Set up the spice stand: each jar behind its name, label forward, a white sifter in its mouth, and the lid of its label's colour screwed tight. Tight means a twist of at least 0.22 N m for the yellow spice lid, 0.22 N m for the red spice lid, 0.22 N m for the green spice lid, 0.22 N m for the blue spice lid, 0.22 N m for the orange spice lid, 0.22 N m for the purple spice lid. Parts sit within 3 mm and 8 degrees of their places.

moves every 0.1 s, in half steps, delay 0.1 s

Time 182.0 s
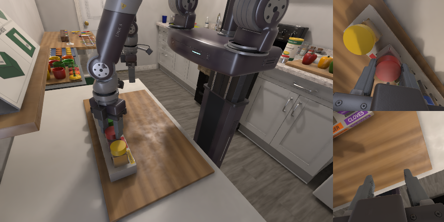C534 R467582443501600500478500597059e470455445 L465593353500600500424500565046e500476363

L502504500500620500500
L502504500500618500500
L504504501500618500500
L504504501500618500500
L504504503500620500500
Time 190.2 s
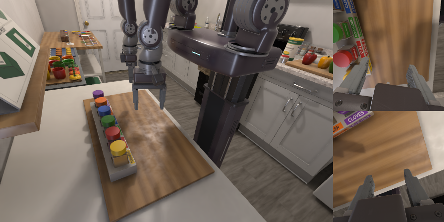C534 R467582443501600500478500597059e470455444 L494575369501600500599499515076e516451373

hold
hold
hold
hold
hold
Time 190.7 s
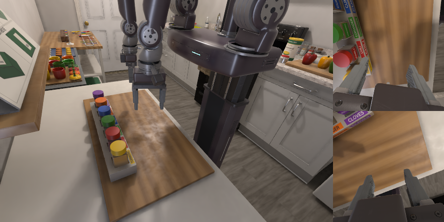C534 R467582443501600500478500597059e470455444 L494575369501600500599499515076e516451373

done
